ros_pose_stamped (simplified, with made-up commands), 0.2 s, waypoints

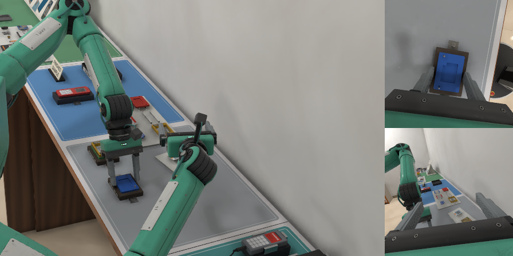R 604 113 262, -7 100 -7, 100 7 5, 110. L 456 206 32, 14 -32 -94, -93 -38 -1, 61. Base. Camera 453 -1234 1021, 11 87 -49, 99 -8 8
right_pose: {position: {x: 0.6039, y: 0.1128, z: 0.2622}, orientation: {x: -0.486, y: -0.547, z: -0.478, w: 0.486}}
right_gripper: {position: 0.1100}
left_pose: {position: {x: 0.4556, y: 0.2060, z: 0.0323}, orientation: {x: 0.817, y: -0.549, z: 0.150, w: 0.097}}
left_gripper: {position: 0.0612}
base: {forward: 0.0000, left: 0.0000, turn_left: 0.000}

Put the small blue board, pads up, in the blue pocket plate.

right_pose: {position: {x: 0.6039, y: 0.1128, z: 0.2622}, orientation: {x: -0.485, y: -0.547, z: -0.478, w: 0.486}}
left_pose: {position: {x: 0.4561, y: 0.2077, z: 0.0422}, orientation: {x: 0.816, y: -0.549, z: 0.151, w: 0.096}}
base: {forward: -0.0001, left: -0.0001, turn_left: 0.000}
